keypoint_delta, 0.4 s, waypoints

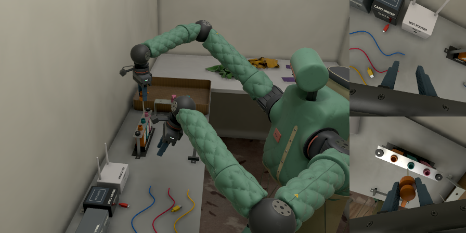R -146 687 1381, 1 100 1, -47 0 88, 32. L -52 744 1040, -42 91 5, -2 -7 100, 37. Camera 948, 0 50 87, 100 0 0

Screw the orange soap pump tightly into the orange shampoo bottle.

R486501448486500527513501469 L500500501
